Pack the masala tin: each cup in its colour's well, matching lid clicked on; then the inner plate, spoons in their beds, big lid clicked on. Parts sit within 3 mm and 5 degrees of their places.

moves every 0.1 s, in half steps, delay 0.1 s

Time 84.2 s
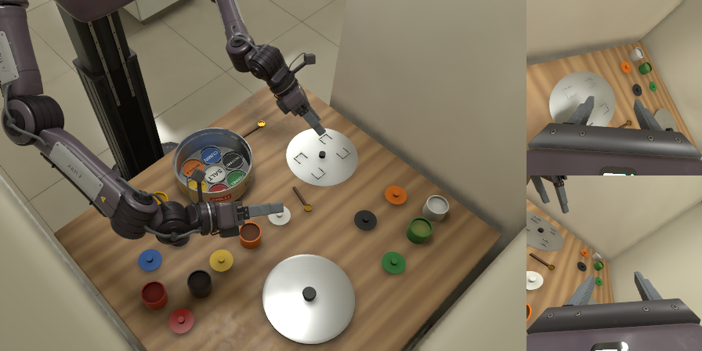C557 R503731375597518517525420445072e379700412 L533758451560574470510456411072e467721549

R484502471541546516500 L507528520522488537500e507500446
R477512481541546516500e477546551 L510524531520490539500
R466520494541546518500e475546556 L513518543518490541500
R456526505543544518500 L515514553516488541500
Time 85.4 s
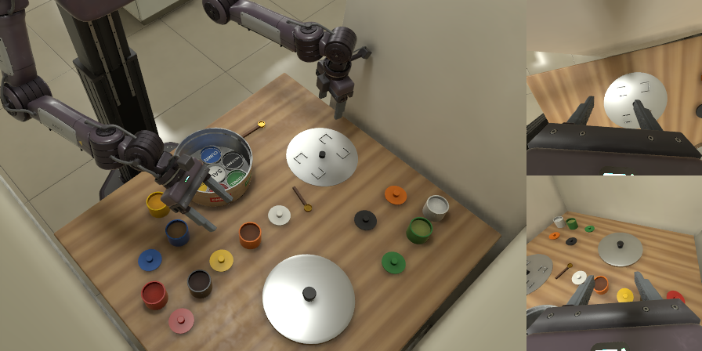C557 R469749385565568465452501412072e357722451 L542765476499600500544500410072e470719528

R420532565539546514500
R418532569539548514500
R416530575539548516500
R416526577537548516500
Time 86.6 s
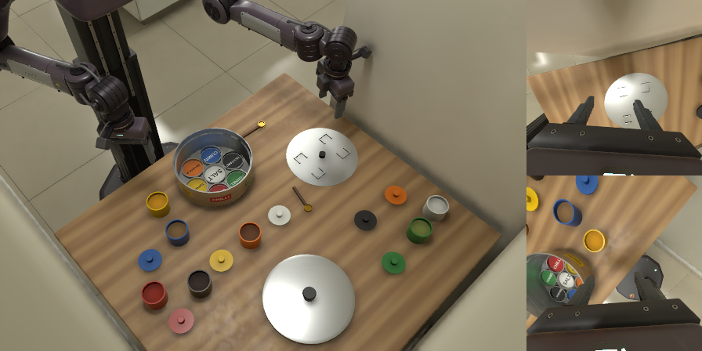C557 R413764434506600494402507520072e330714479 L542765476500600500544500410072e470719528

R458506540513524511500
R475504525508514506500
R489502513
hold
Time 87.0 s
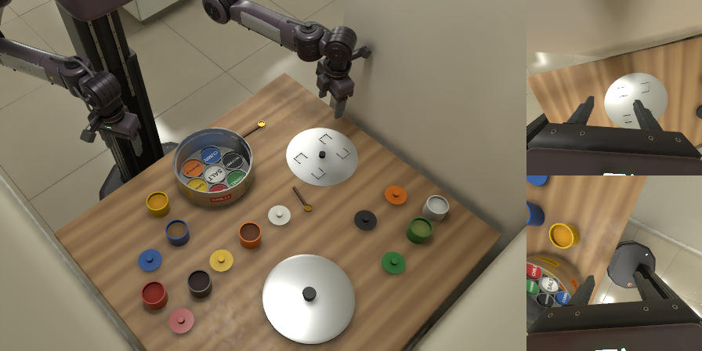C557 R407765440501600500405500532072e326711481 L542765476500600500544500410072e470719528

R498500500500500502500
hold
hold
R500498502
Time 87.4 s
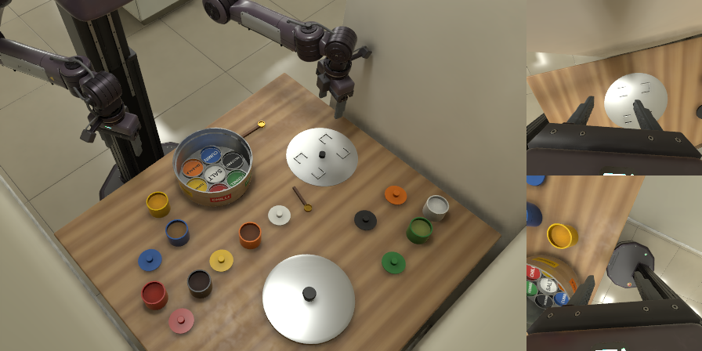C557 R407765440500600500405499533072e327712481 L542765476500600500544500410072e470719528

hold
L498498502
L498496504
hold
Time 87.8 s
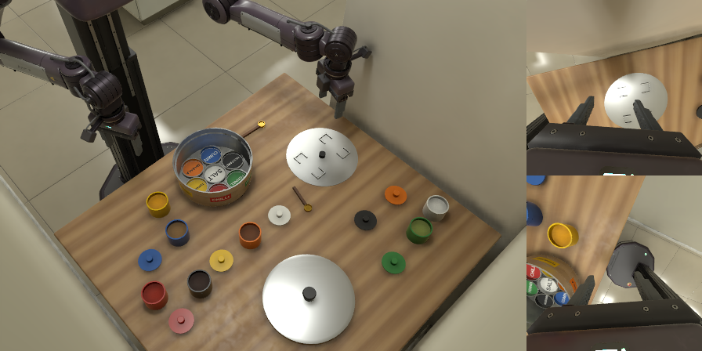C557 R407765440500600500405500532072e327712480 L542765476500600500544500410072e470719528

hold
hold
R519500489
R541502476
R546502469
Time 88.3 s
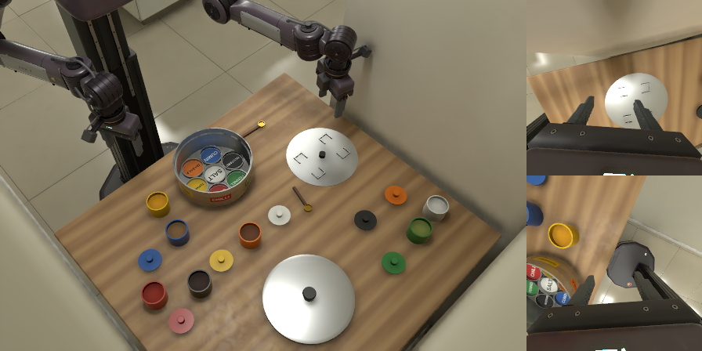C557 R410765439500600500405500532072e332715478 L542764476500600500544500410072e470719528

R539502474
R521500487
R506498498
hold
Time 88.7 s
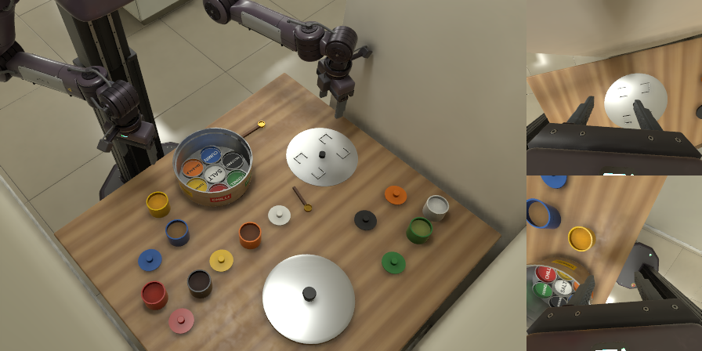C557 R418765434499600501405499533072e338718475 L543765476500600500544500410072e470719529

hold
hold
hold
B502501499
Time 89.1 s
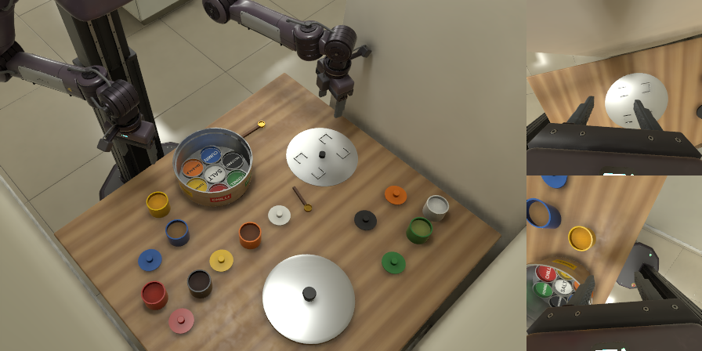C557 R417765434500600500405499532072e338718475 L542764476500600500544500410072e470719528

B508502495
B517504489
B526505484
B534507479
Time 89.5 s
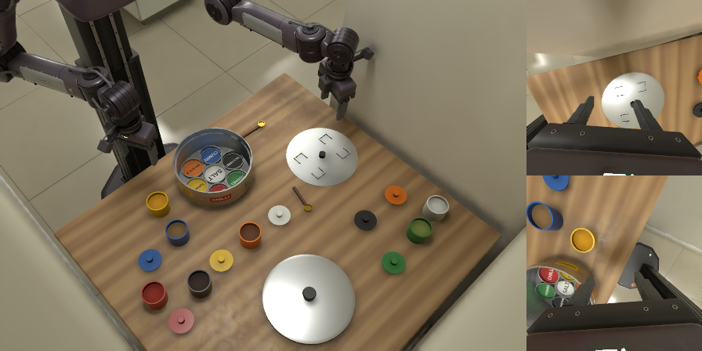C557 R419765432500600500406500534072e340718474 L544764472500600500542500409072e473719525

B541509475
B546510472
B549510470
B550510469
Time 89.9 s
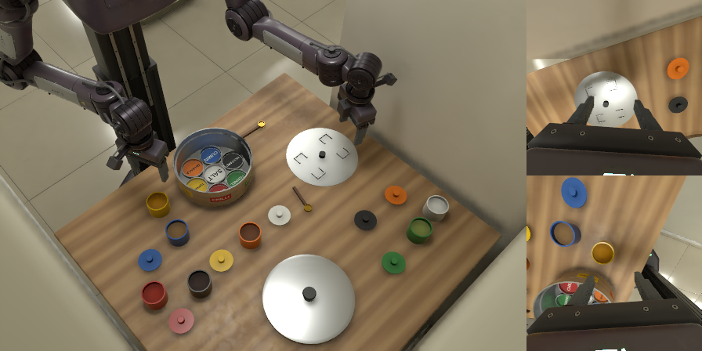C557 R429765418500600500409499542072e355718465 L557765447500600500535500406072e493719503

B550510469
B549510470
B547509471
B542508474
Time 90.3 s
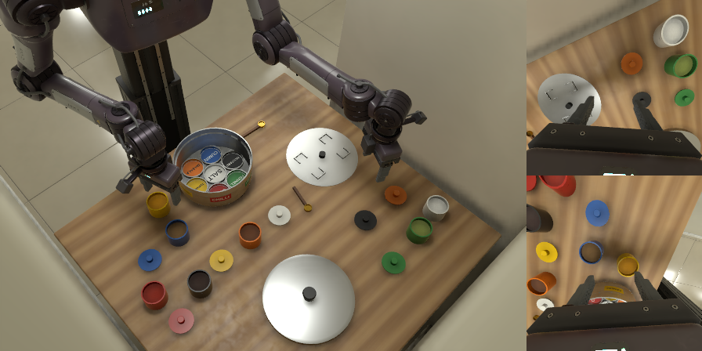C557 R437765402500600501414499550072e368718456 L568765419500600500526500403072e509719481

B535507478
B528506483
B520505488
B511503493
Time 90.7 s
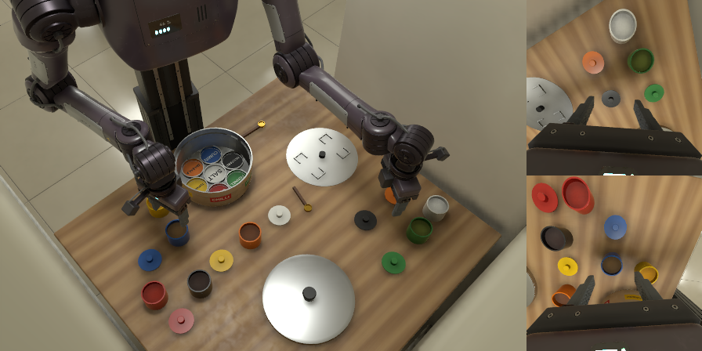C557 R442765390500600501417499556072e375718450 L573765399500600500519500402072e517719468

hold
hold
hold
hold
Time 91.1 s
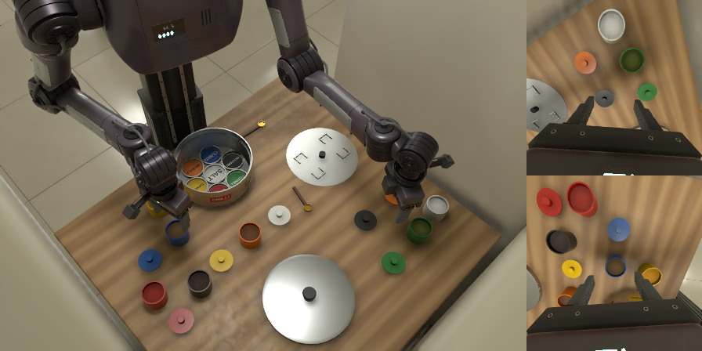C557 R442765390500600500417500556072e376718450 L574764397500600500519500402072e518719467

hold
hold
hold
hold
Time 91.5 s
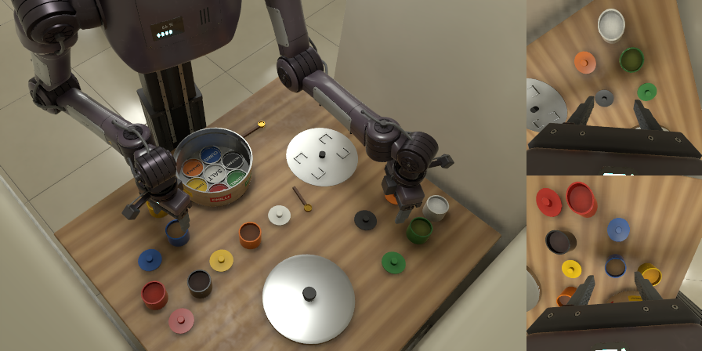C557 R442765389500600501417499556072e376718450 L574765397500600500519500402072e518719466

L496498504
hold
R498508502
R498528506 L500498500
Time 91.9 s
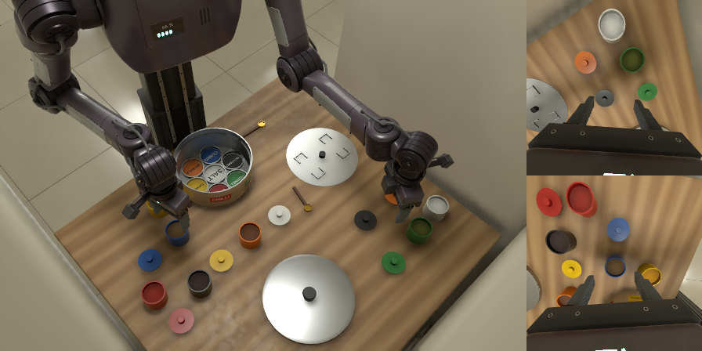C557 R442765389500600500417500556072e376718450 L574764397500600500519500402072e518719467

R497546510
R497560510
R498564506
R498560502
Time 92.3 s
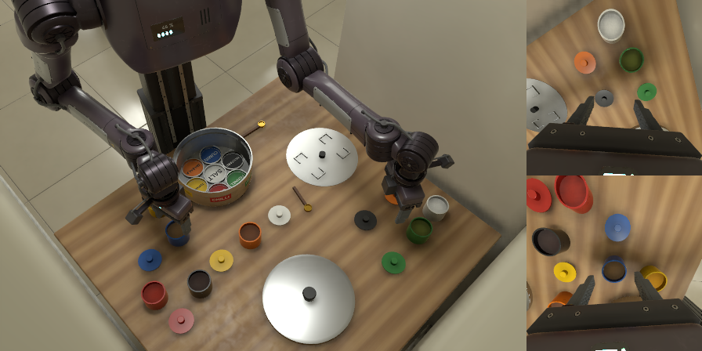C557 R442776391500600501417499556072e377718453 L574764397500600500519500402072e518719466

R498548500
R500532502
R500518502
hold
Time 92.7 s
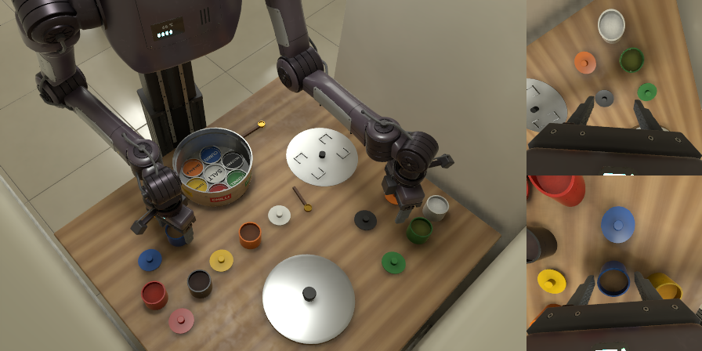C557 R442786391500600501417499556072e379718454 L574764397500600500519500402072e518719466

hold
hold
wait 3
R496498502
hold
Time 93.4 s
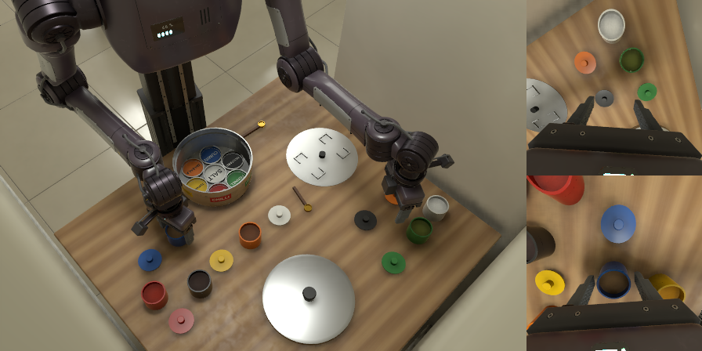C557 R442786391500600501417499556072e379718454 L574764397500600500519500402072e518719466

hold
hold
R498498500500500500460 L519504509
R498498500500500500460 L543512516
R498500500500500500460 L568518524
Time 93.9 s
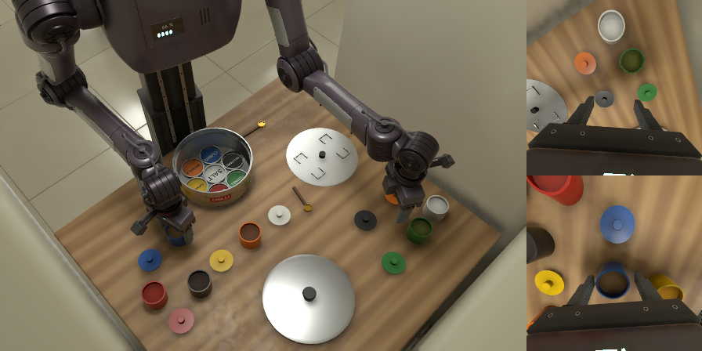C557 R442786391500600501417499556072e379718454 L577765398500600500519500402072e519718465

L584522529
R500500502500500500460 L592526533
R500498502500500500490 L590526533
R498490500500500500490 L578526530
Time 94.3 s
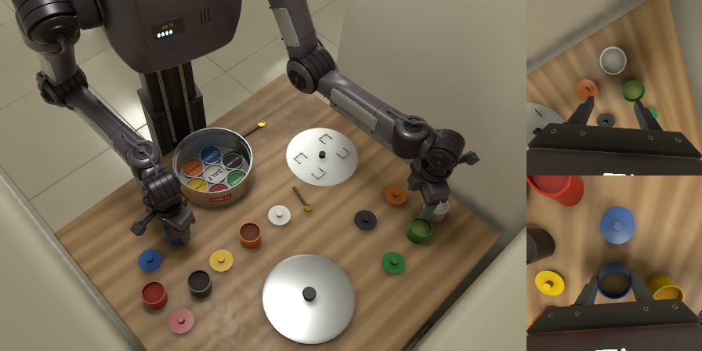C557 R442786391500600500417500556055e379718454 L596771404499600500519500402072e528714461

R498478500500500500490 L562524524
R496452502 L535518514
R496428502 L510512505
R496424506 L500506502
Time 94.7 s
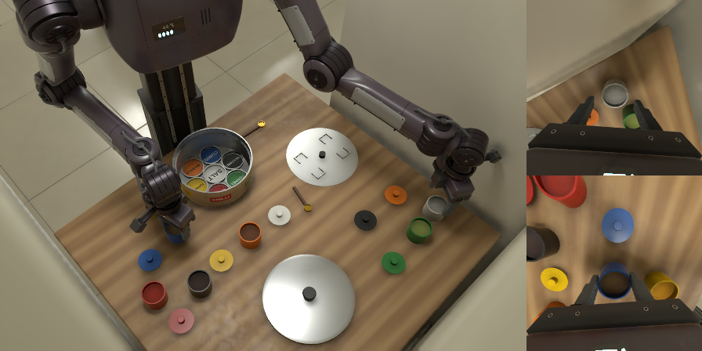C557 R442778391500600500417500556055e376718453 L607776408499600500519500402072e533710459

R501432514500498500500
R511448543500492500500
R520464573500486500500
R525480593500480500500
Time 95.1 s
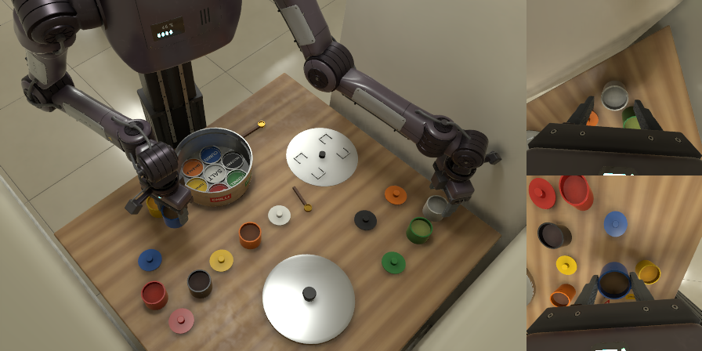C557 R444765397500600500415500553055e368716448 L607777408500600500519500402072e533710459

R528488601502474500500
R528492605502472498500
R528494607502470498500
R530494606502470500500
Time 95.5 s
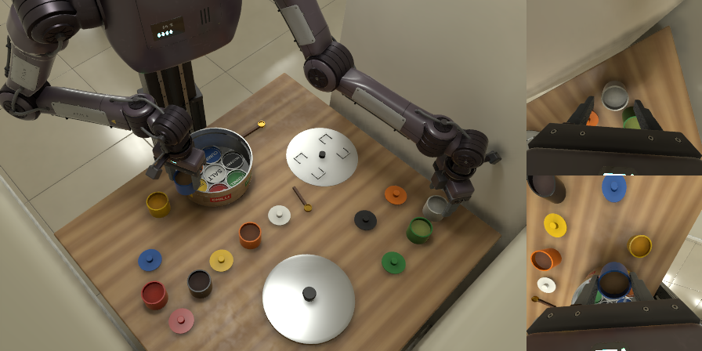C557 R450763420499600500406499535055e362714436 L607777408500600500519500402072e533710459

R530494606502472500500
R530494604502474498500 L498498502
R528496601502476498500
R523500583500482500500
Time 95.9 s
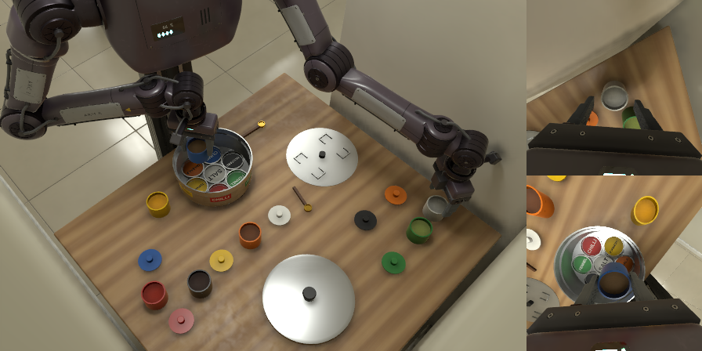C557 R456762442499600500401499515055e369717426 L607777408500600500519500402072e533710459

R515506557500490500500
R508510530502496498500
R501510512
R498512502
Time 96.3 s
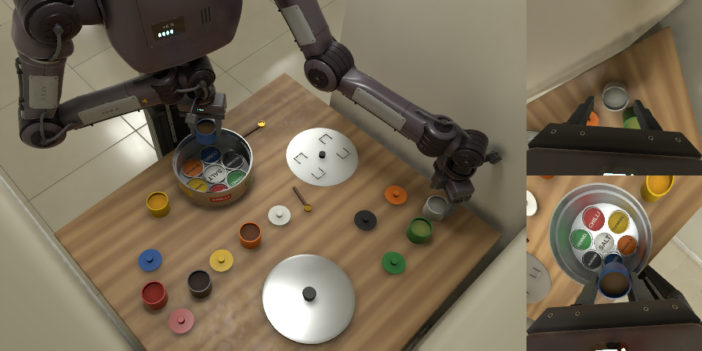C557 R459763452500600500400499509055e374719425 L607777408500600500519500402072e533710459

R498510500
hold
R498500502
hold
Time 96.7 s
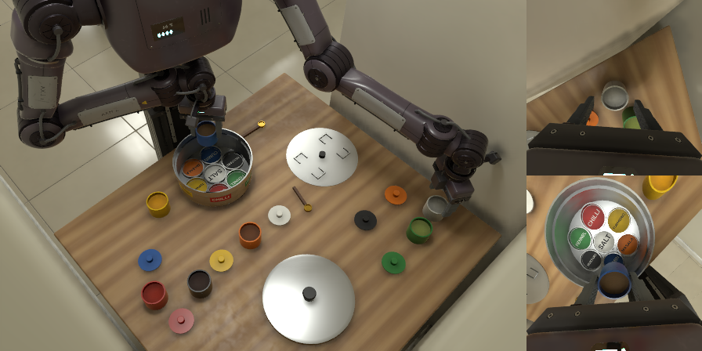C557 R459765452500600500400500509055e373719425 L607777408500600500519500402072e533710459

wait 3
L496496500
hold
hold
L496498500
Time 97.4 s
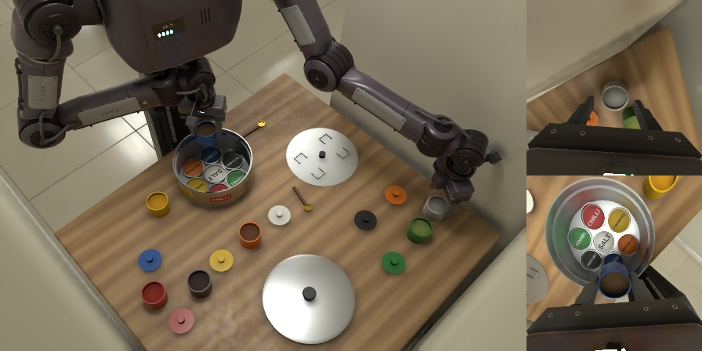C557 R459765452500600500400500509055e373719425 L607777408500600500519500402072e533710459

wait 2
R498522500 L498512500
R500546500500498500500 L498526500
R498560500 L496530500
R498564502 L498528500
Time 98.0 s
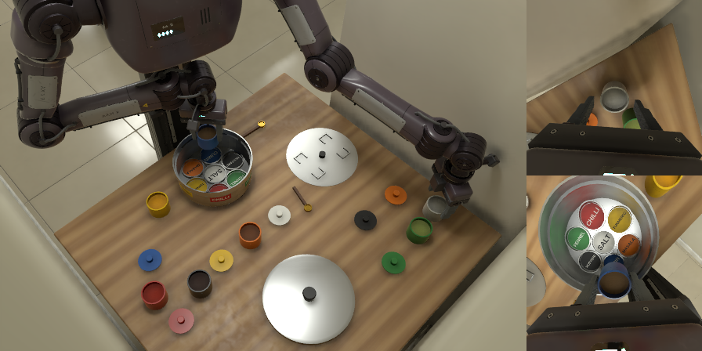C557 R460772452499600500400499508055e373719425 L607781408500600500519500402072e534710458

R496556502 L498524500
R498542500 L496516500
R498530500 L496506500
R498520502
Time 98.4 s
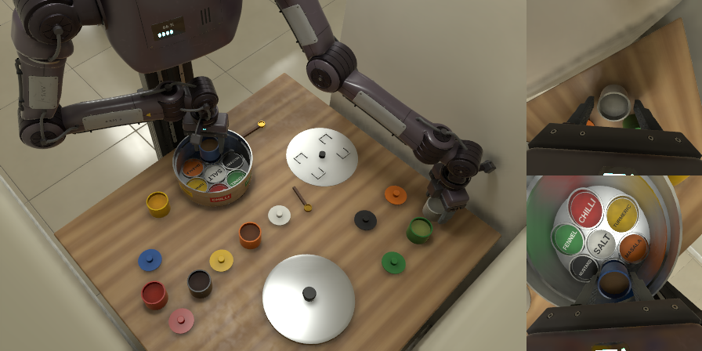C557 R460783452499600500400499508055e374719425 L607786408500600500519500402072e535709457

R496510502
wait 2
R496500500500500500510 L496498502500500500460
R498498500500500500506 L496498502500500500460
L498498502500500500460
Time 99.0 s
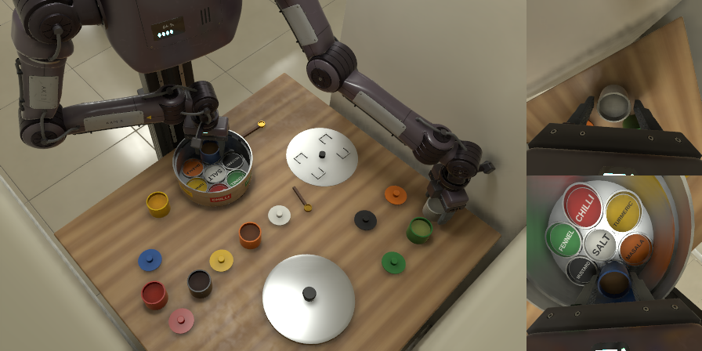C557 R460785452500600500400500508055e374719425 L607786408500600500519500402072e535709457

R498496500
R496482500 L498496502500500500460
R496466502 L496496500500500500460
R498440502 L496488500500500498490
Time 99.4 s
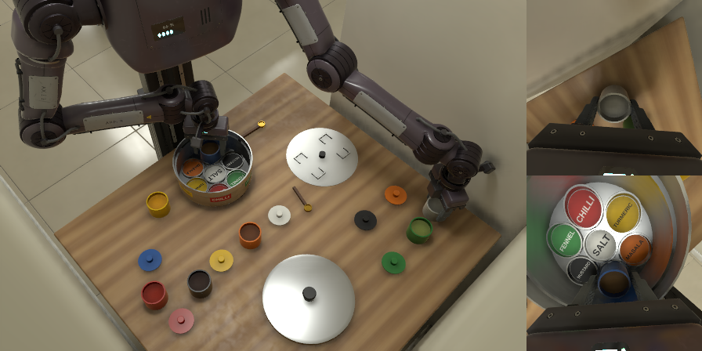C557 R460782452500600500400500508061e374719425 L607786408499600500519500402055e535709457

R498422498e497500510 L496476500500500498490
R497430488500502500500 L496454502500500500490
R496450472500506500500 L494434502
R497472440500514500500 L486432505500502500500
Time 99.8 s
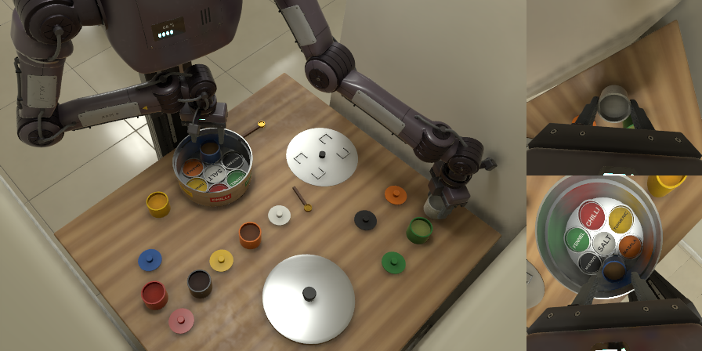C557 R460768450500600501400500509061e372718427 L607779408500600500519500402055e533711459

R497490412500522500500 L468442508500506500500
R498502398498528500500 L439460512500512500500
R498508396498530500500 L413476517500518502500
R496510394500532500500 L399486522500524502500
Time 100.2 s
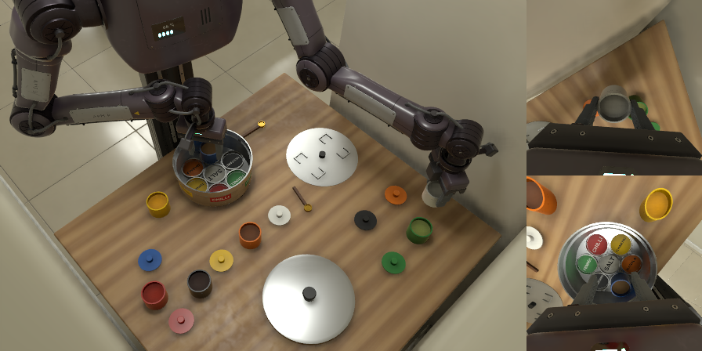C557 R460766431500600501404499526061e370718435 L598769410500600500512500401055e524717466

R496510396500534500500 L395490522500526500500
R498510396498536500500 L395494522502526500500
R498510396498536500500 L395496522502526502500
R500508394498536500500 L395496522500526502500
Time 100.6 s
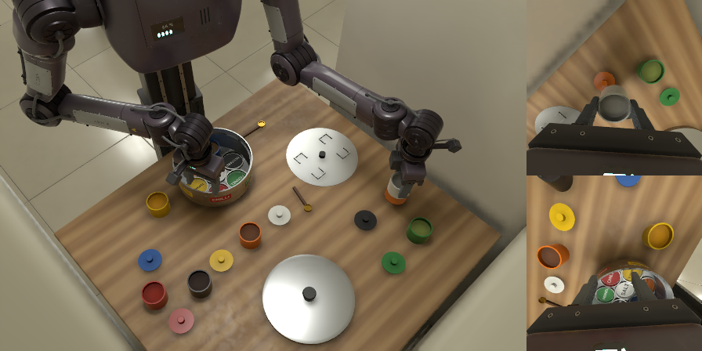C557 R459769408500600501414499550061e377720442 L575767414500600500493500400055e510723479

R500508394498536500500 L397496522500524500500
R498508394498536500500 L395494522500524500500
R498508396498534500500 L395494522500524502500
R498508396498532498500 L395494522500520502500
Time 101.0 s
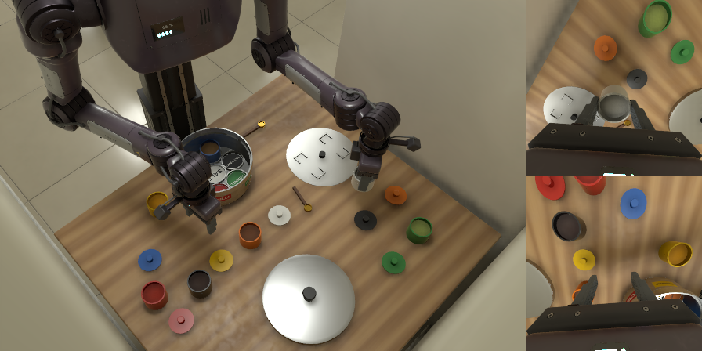C557 R459771384499600501431499572061e390723438 L553765419500600500474500403055e498724493

R498510398498528498500 L397494522500518500500
R499514406498524500500 L397494522500518500500
R499518420498518500500 L397494522500516502500
R499520452498510500500 L397494522500512502500
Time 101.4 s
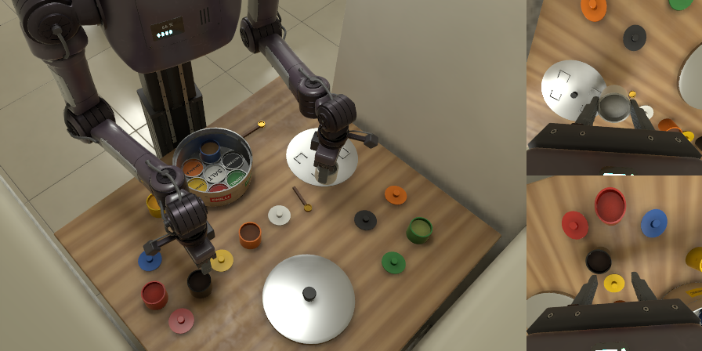C557 R459774362500600501447499584061e401724429 L530764423500600500461500408055e494721508

R499518482 L397494524500512500500
R498510498498502500500 L397494524500510500500e525482547
L399494522500508500500e532486534
R498498502500500500500 L399494520500508500500e543488522
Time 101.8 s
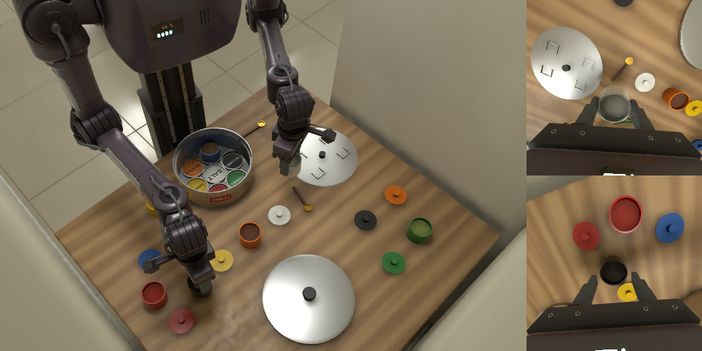C557 R459777358500600500450500586061e402724428 L507763428500600500453500412055e500717519

L397496520500508502500e552492507
R500500500 L397496520500506502500e552498493
L399494522
L397494522500502500500
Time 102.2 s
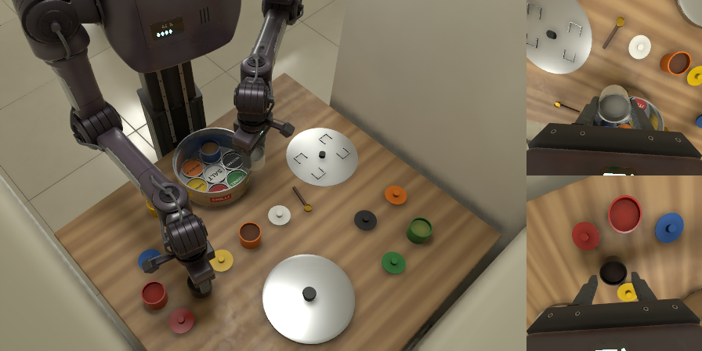C557 R459777358500600501449499586061e403724428 L485762433500600500449500414055e513716518

L401498522500502500500
L421504517500502500500
L443508511
L466510506
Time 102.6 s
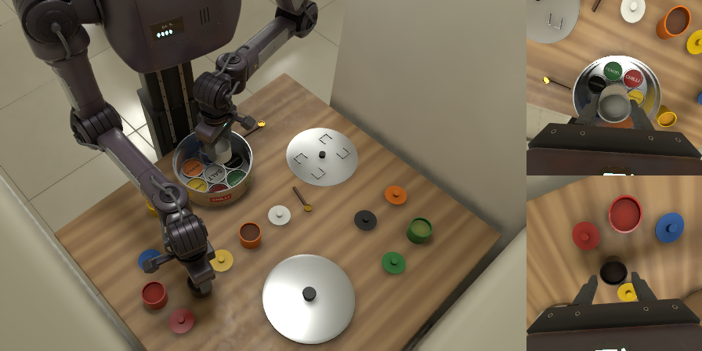C557 R459777358500600501449499586061e403724428 L466762437500600500448500415055e518718509

R500498502 L488512503
L500512502
L502510502
L500506502
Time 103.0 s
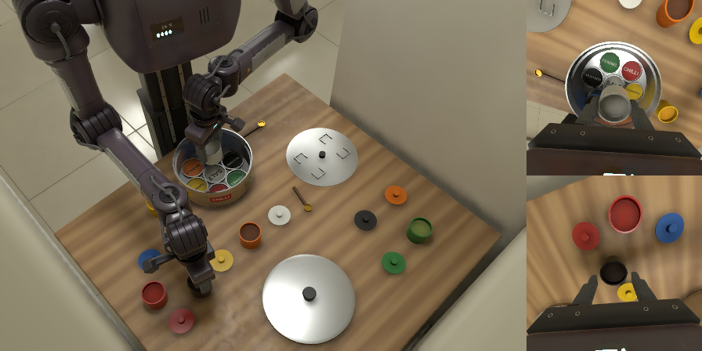C557 R459777358500600501449499586061e403724428 L463764437500600500448500415055e518718509

hold
hold
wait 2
L502500502
hold
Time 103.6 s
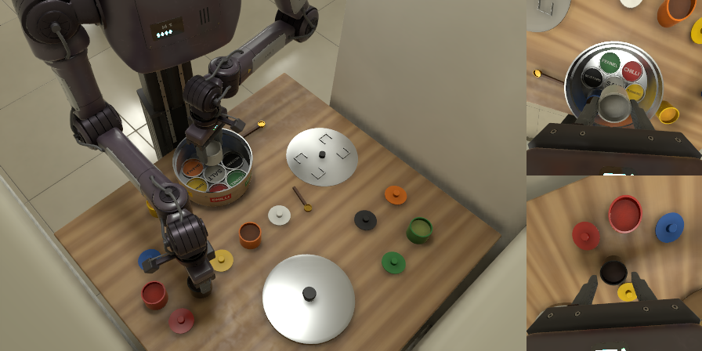C557 R459777358500600501449499586061e403724428 L463765437500600500448500415055e518718509

L500500502
hold
hold
R498514500500500500511 L498522502
R498528500 L498546502500502500500
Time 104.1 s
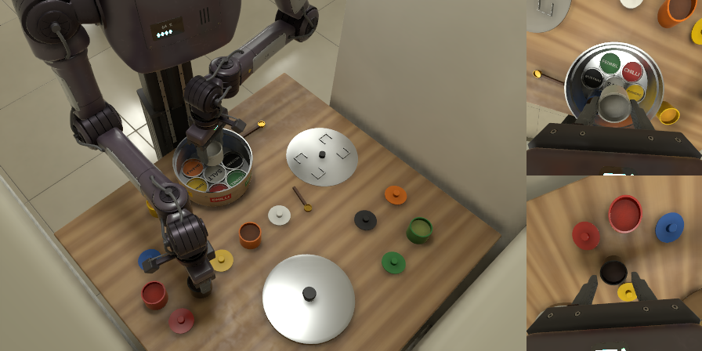C557 R459778358500600501449499586061e403724428 L463767437500600500448500415055e518718509

R500534502 L498560502
R500532502 L498564502
R500524502 L498554502
R500516502 L498542502
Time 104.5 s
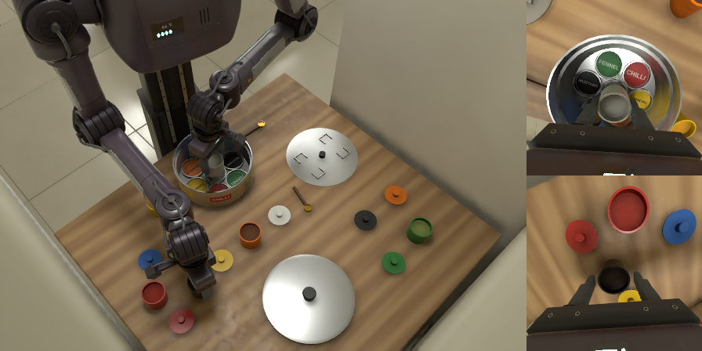C557 R459785358500600501449499586072e404724429 L463780437500600500447500415055e517718509

R498508502 L500530502
L500520502
L498510502
hold
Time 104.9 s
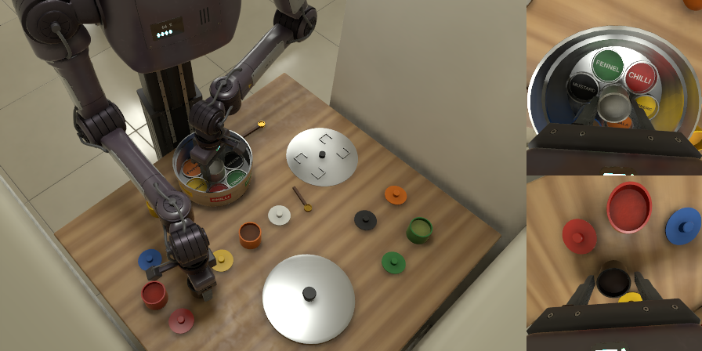C557 R459786358500600501449499586072e404724429 L463785437500600500447500415055e517718509

hold
R500498502500500500460 L498500502500500500510
R500498502500500500460 L498498502500500500507
R498498500500500500460
R498500500500500500460 L498496502
